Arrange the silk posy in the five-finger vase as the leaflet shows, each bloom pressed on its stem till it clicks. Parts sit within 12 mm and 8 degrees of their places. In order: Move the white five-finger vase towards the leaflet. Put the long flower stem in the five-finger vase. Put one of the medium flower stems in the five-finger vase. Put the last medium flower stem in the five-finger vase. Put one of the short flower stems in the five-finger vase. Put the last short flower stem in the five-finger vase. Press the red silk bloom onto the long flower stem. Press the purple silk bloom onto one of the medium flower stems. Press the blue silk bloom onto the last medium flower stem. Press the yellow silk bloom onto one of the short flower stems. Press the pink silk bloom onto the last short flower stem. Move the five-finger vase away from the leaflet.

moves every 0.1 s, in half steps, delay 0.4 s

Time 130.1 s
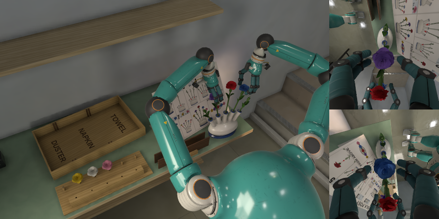C544 R593719515479597490535498406059t500461645i512537646m488537646e668682485 L556719501527596506466503594059t500539645i512463646m488462646e492685443

R498436499504498491500 L484464493498498510500
R487416494509496484500 L474466489496496520500
R476410490511494479500e431444498 L470478489492494529500
R469416486512494477500 L473492488491494531500
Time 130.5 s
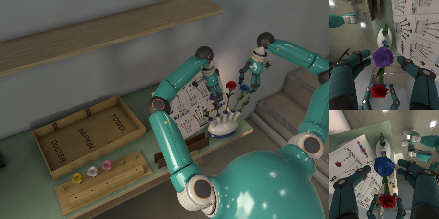C544 R593717515479597490535498406059t500461646i512538646m488538646e668682485 L555717501527596506466503594060t500539645i512462646m488462646e492684443

R474436489511496481500 L482500492493496525500
R484460493506496485500 L487502494496496518500
R493480497503498493500 L495500498498498510500
hold
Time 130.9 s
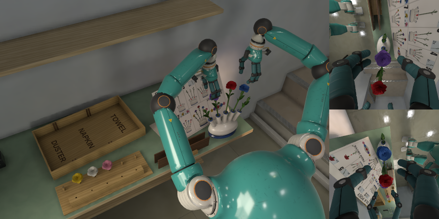C544 R591701514489599495537499407059t500461646i512538646m488538646e658674486 L551712499514599504463502593060t500539645i512462646m488462646e497678442

hold
hold
B501501503
B505503511
